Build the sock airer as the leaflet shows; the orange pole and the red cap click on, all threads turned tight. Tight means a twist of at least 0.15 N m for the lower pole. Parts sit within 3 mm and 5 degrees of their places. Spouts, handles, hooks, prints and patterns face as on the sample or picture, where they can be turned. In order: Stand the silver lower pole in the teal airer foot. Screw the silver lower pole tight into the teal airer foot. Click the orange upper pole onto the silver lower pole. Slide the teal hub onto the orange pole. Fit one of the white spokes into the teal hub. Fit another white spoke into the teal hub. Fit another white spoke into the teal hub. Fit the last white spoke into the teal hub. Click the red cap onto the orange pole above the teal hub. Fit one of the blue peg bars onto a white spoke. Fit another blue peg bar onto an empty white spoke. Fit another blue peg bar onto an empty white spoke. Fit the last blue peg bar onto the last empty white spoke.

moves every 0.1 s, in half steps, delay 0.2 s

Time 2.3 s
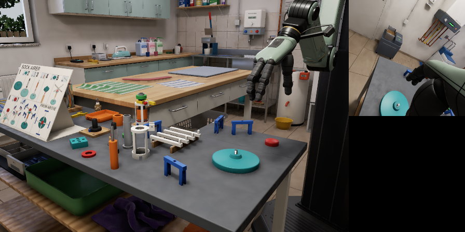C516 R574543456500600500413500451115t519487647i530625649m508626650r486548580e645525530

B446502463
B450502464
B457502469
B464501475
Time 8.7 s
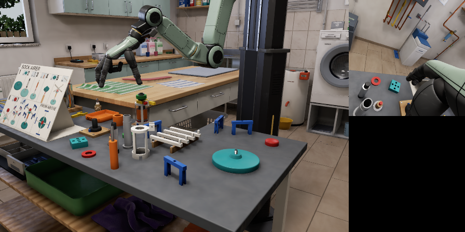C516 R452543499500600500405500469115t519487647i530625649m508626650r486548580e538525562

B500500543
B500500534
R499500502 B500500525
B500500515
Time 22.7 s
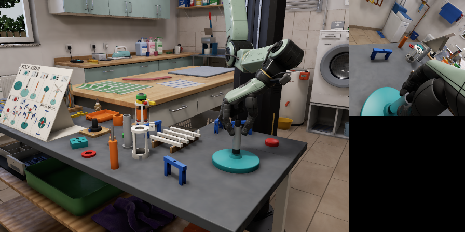C516 R549573454500600500403500523019t520535649i531573650m508573650r486552567e565521536

Rt500496500i500504500m500504500
Rt500497500i499504499m500504499
R500502500498484499500t500499500
R500502500498450499500i500503500m500502500r500498504
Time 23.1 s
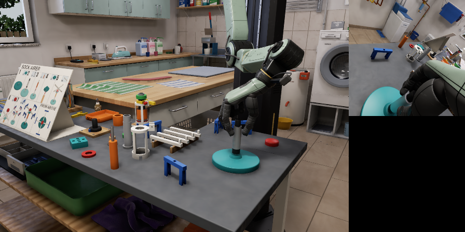C516 R549573454500600500403500522024t520533649i531576650m508576650r486552567e565521536

R499500502500422500500r500497508
R499498502500414500500r500497509
R499498502498416499500r500499507
R499500502498422499500r500500505
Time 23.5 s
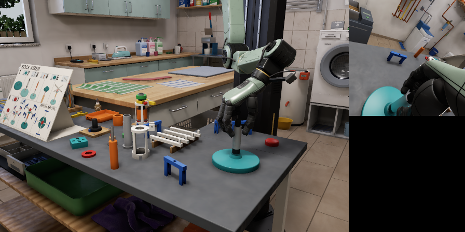C516 R549573454500600501402500480027t520533648i531579650m508579649r486549573e563524546

R500500500497428501500r500500503
R500500500497432501500
R500500500498436499500
R498498499498440499500
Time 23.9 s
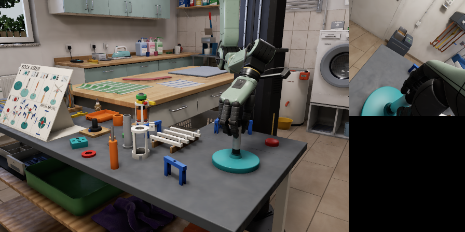C516 R549573454499600501429500430027t520533649i531579650m508579649r486549579e560527562

R498498499498444499500
R500500500498446499500
R500500500499446497500
R497500501501446498500
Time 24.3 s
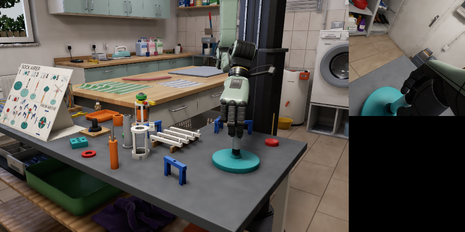C516 R549573454499600500467500406027t520533649i531579650m508579649r486549580e558528569

R497500501500446500500
R500500500500444500500
R500500500500442500500
R498500499500442500500
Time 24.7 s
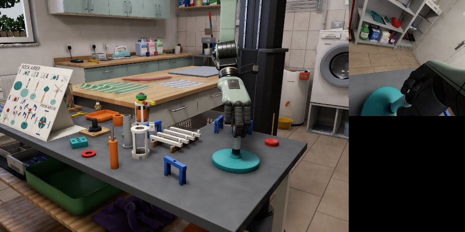C516 R549573455500600500508500400027t520533649i531579650m508579649r486549580e558528568

R500500500500440500500
R500500500501434498500
R498500499501428498500
R499500497502422501500
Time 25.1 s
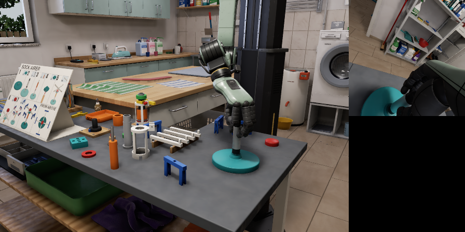C516 R549573454500600499552500415027t520533649i531579650m508579649r486549580e555527561

R499500497502416501500
R498500499502414501500
R500498500502412501500
R500498500502418501500t500502500i500498500m500498500
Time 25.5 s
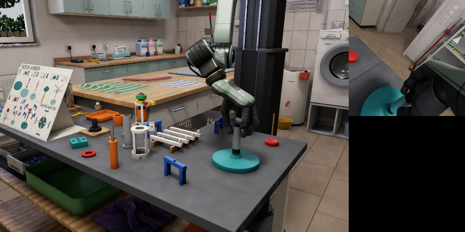C516 R549573454500600499592500460027t520533649i531579650m508579649r486549580e548523545

R500498500502440501500t500505500i500496500m500496500
R500500500502464501500i500496500
Rt500504500i500496500m500496500
R499500502502500501500t500499500i500496500m500496500
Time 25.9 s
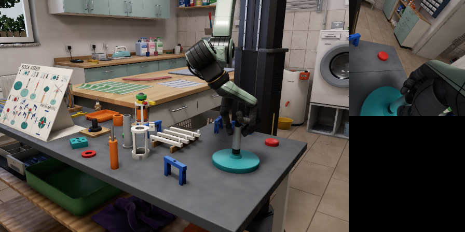C516 R549573454500600499599500512022t520535649i531577650m508576649r486549580e544517529

R500500500502506501500i500495500m500496500
R500500500500522500500t500504499i499499500m500500499
R500500500500554500500t501512497i499497498m500497498r500500498
R499502502500580500500t502519495i498494497m499494497r500500496
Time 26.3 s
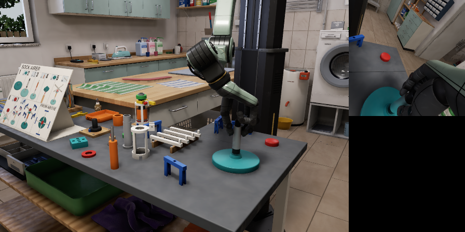C516 R549573454500600500599500512019t519535649i531573650m508573650r486549580e544516527

R499500502500590500500t502520494i498492497m499493497
R501500503498590499500t503518495r500500497
R504500501498584499500i499491497m500493497r500500497
R502500501499578502500r500500497
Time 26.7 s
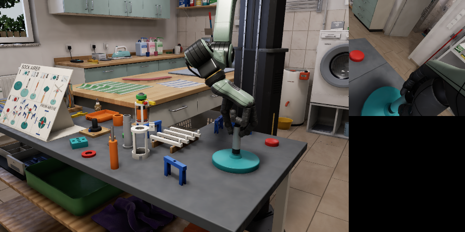C516 R548573454500600501589500454016t519539648i530574650m507573649r486549576e547522541

R503500499499574502500r500501497
R503500499497568501500r500501497
R502500501497562501500
R503500499498560499500r500501497
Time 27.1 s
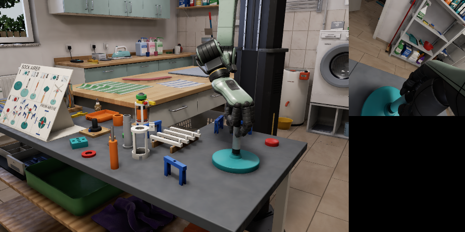C516 R548573454500600501548501412015t519538648i531574649m508573649r486549572e554527558

R503500499498558499500
R503500499499556502500
R503500499499554502500m500493498r500501498
R503500499499554502500
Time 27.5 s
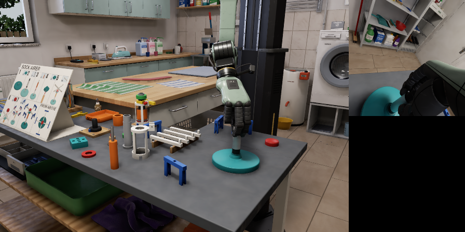C516 R548573455501600500504500400015t519539648i531574649m508573649r486550569e557528568

R503500499499556502500
R503500499500556500500
R501500498500556500500
R501500496502558501500
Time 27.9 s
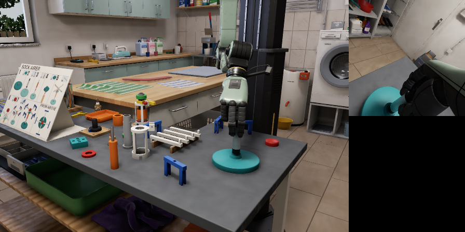C516 R549573455500600500462500407015t519538648i531574649m508573649r486551567e558528570

R501500496501562503500
R501500498501564503500
R501500496500568500500
R501500496500576500500
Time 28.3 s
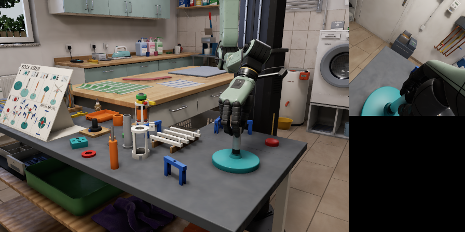C516 R549573455500600500425500434015t519538648i531574649m508573649r486551567e559527564

R501500498502582501500
R501500496502584501500
R500500496502584501500t504515496i498492498m500494498
R499500497504560501500t502506498i499497499m500498499
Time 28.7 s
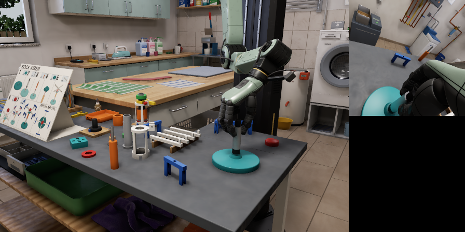C516 R549573455500600499401500486015t519538648i531574649m508573649r486551567e562525550

R499500497504526501500t501500500i500501500m500501500
R499500497502508501500t500499500
Ri500501500m500501500
R500500500t501500500i500501500m500501500
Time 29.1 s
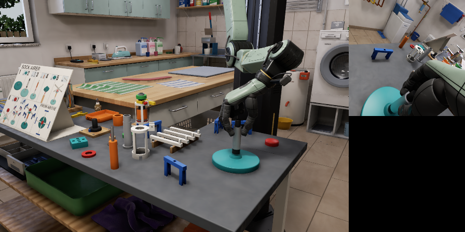C516 R549573454499600500402500522018t518537648i531574649m508574649r486551567e565521537

Rt501499500i500503500m500502500
Rt501497500i500504500m500504500
Ri500502500m500503500
R500500500501482498500m500502500r500499502
R500500500501446498500i500501500m500501500r500499506
